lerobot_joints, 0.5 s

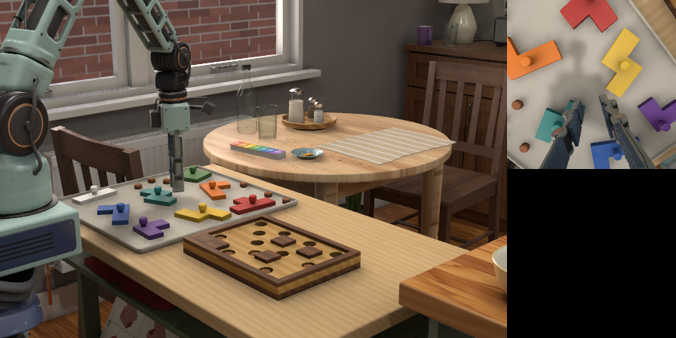R joints -16 30 4 109 -4 41 49, 469 150 73, 0 -1 -100, -45 -89 1, 30. Torso joints 379. Base. Camera -434 -1195 578, 62 73 -29, 76 -65 -1
{"j1.pos": -16.2, "j2.pos": 30.4, "j3.pos": 3.7, "j4.pos": 109.1, "j5.pos": -3.6, "j6.pos": 40.7, "j7.pos": 48.9, "grip.pos": 22, "t1.pos": 379.1, "forward.pos": 0.0, "left.pos": 0.0, "turn_left.pos": 0.0}

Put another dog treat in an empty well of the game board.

{"j1.pos": -25.7, "j2.pos": 38.3, "j3.pos": 8.1, "j4.pos": 95.3, "j5.pos": -6.9, "j6.pos": 46.9, "j7.pos": 46.3, "grip.pos": 22, "t1.pos": 378.7, "forward.pos": -0.1, "left.pos": 0.0, "turn_left.pos": 0.0}
